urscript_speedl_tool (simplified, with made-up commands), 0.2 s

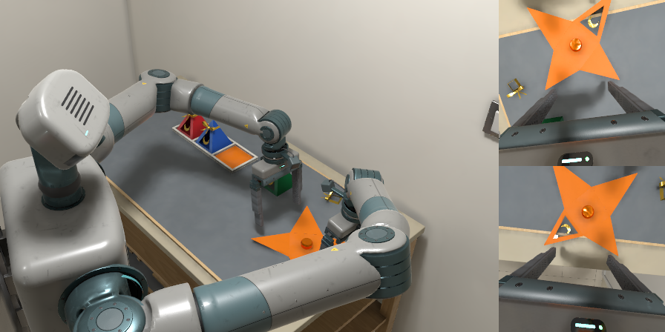R 243 1056 989, -8 99 10, 77 0 64, 128. L 97 1056 1163, 9 99 -10, -77 0 -64, 128. Base. Camera 1115, 1 61 79, 100 -2 0

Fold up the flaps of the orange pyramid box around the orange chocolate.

right: speedl(in_tool([0.000, -0.001, 0.076, -0.01, -0.19, 0.02]), a=5)
right: rq_move(0)
left: speedl(in_tool([0.000, -0.001, 0.077, -0.01, -0.22, 0.00]), a=5)
left: rq_move(0)
set_base([0.000, 0.000, 0.00])
